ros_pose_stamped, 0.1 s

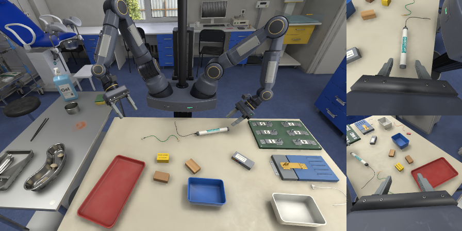R 428 -230 256, 45 58 -68, 82 -57 5, 71. L 261 302 84, 19 -68 -71, -96 -26 0, 61. Base. Camera 996 58 729, -76 -10 -65, -10 99 -3
right_pose: {position: {x: 0.4276, y: -0.2302, z: 0.2556}, orientation: {x: -0.808, y: -0.433, z: -0.365, w: 0.163}}
right_gripper: {position: 0.0710}
left_pose: {position: {x: 0.2606, y: 0.3023, z: 0.0836}, orientation: {x: 0.734, y: -0.561, z: 0.305, w: 0.231}}
left_gripper: {position: 0.0610}
base: {forward: 0.0000, left: 0.0000, turn_left: 0.000}

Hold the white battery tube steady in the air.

right_pose: {position: {x: 0.4275, y: -0.2302, z: 0.2556}, orientation: {x: -0.808, y: -0.433, z: -0.365, w: 0.163}}
left_pose: {position: {x: 0.2605, y: 0.3023, z: 0.0836}, orientation: {x: 0.734, y: -0.562, z: 0.304, w: 0.231}}
base: {forward: 0.0001, left: -0.0001, turn_left: 0.000}
